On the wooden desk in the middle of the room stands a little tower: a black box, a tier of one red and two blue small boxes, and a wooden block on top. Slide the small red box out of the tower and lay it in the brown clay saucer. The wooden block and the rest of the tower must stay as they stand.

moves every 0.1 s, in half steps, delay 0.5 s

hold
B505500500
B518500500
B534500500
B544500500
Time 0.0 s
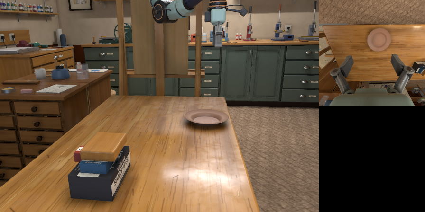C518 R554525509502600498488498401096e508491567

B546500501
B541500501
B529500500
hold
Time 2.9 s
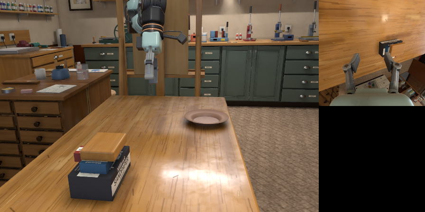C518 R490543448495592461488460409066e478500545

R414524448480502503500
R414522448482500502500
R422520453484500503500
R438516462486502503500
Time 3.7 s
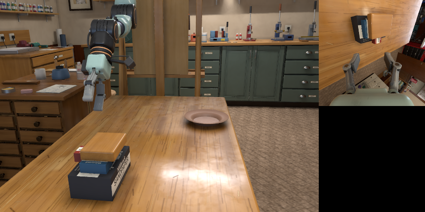C518 R451554424491578438489438423066e465496536

hold
hold
hold
hold
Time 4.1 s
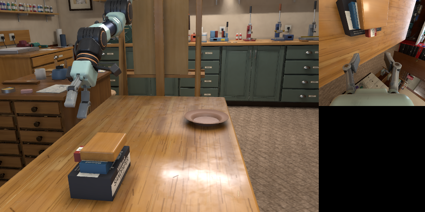C518 R443556420490575434489433426066e460491531

Re501508502
hold
R500500500e500520506
Re501528508
Re501532508
Re500532506
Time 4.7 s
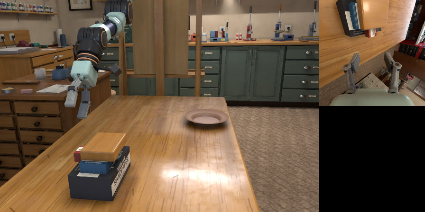C518 R443556420490575434489433426066e460491531

Re500534506
R500498500e500538506
Re499538504
Re499540504
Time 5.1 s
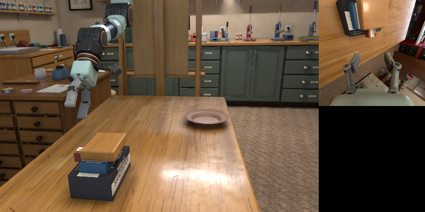C518 R443556420490575434489433426066e460495532

Re501542502
Re500544500
Re500540500
Re499540498
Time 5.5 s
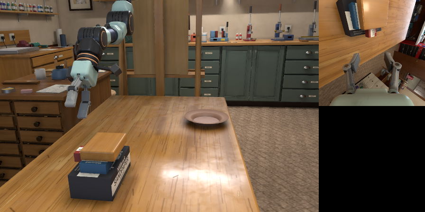C518 R443556420490575434489433426066e461503533

Re499538498
Re499538496
Re499538496
Re498538494
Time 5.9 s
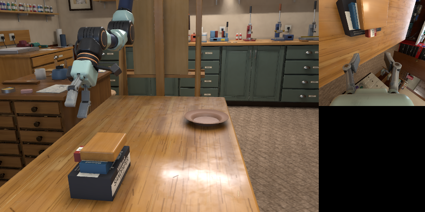C518 R443556420490575434489433426066e461512534

Re498536494
Re499534492
Re499534492
R500502500e499534492
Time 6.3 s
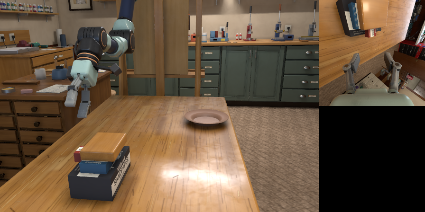C518 R443556420490575434489433426066e461521533

Re499528492
Re497524492
Re498520494
Re498516494
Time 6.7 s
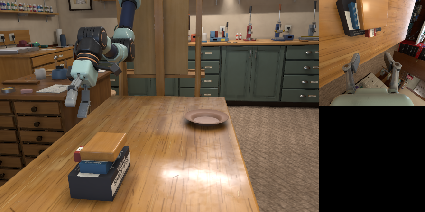C518 R443556420490574434489433426066e461530532

R500502500e499514496
Re499510496
hold
hold
